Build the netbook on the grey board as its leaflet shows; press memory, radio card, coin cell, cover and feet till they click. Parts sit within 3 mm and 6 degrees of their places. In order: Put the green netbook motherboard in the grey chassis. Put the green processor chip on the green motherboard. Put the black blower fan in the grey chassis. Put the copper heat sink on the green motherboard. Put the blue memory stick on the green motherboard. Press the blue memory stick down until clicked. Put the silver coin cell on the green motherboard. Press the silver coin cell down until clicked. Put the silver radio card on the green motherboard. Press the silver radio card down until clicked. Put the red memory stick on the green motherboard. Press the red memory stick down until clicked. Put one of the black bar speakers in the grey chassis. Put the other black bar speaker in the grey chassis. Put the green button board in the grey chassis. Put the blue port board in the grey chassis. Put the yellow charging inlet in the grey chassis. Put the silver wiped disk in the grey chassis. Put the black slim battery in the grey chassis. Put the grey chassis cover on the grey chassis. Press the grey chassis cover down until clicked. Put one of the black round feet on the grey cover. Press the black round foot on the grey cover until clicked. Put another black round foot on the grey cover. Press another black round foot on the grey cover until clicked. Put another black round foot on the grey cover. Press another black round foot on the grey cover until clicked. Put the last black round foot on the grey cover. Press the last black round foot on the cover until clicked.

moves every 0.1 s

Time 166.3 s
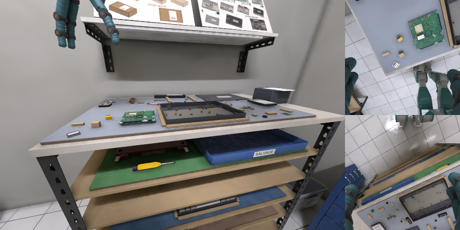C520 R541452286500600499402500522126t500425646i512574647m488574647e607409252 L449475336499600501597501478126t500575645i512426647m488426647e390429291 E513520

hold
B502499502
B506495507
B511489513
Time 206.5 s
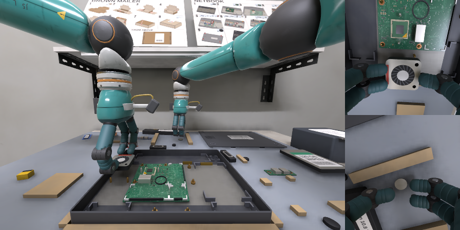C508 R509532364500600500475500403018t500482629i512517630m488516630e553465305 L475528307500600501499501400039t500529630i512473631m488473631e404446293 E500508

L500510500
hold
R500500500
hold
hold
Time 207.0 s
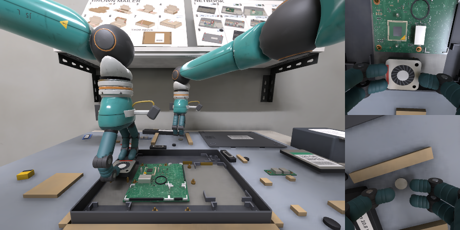C508 R509532364500600500475500403018t500482629i512517630m488516630e553465305 L475530307501600501499501400039t500529630i512473631m488473631e404448293 E500508

L500501501501500500500
L500502501501500501500
L500502500
hold
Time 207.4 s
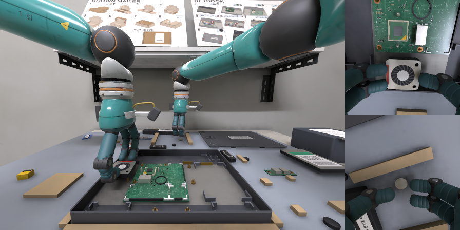C508 R509532364500600500475500403018t500482629i512517630m488516630e553465305 L475531307500600502499502400039t500529630i512473631m488473631e405448294 E500508

hold
L500503500
L500507500
L500508501
L500507501t500497498i500502499m500502499
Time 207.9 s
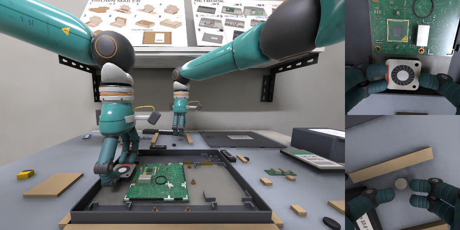C508 R509532364500600500475500403018t500482629i512517630m488516630e553465305 L475533308500600502499502400039t500529630i512473631m488473631e405449294 E500508

L500505500t500499500i500501500m500501500
Lt500501500i500499500m500499500
Lt500502500i500497500m500497500
Lt500504500i500496500m500496500
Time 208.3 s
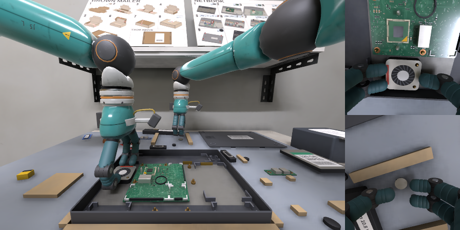C508 R509532364500600500475500403018t500482629i512517630m488516630e553465305 L475534308500600502499502400040t500530630i512473631m488473631e405450294 E500508

Lt500505501i500495501m500494501
Lt500503501m500496501
Lt500501500m500498500
L500498500i500499500
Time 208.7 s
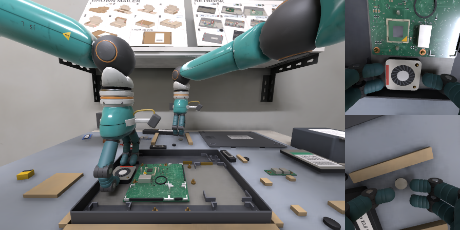C508 R509532364500600500475500403018t500482629i512517630m488516630e553465305 L475534308500600502499502400049t500534630i512468632m488468632e405450294 E500508

L500493500
L500488500
L500485500
L500485500
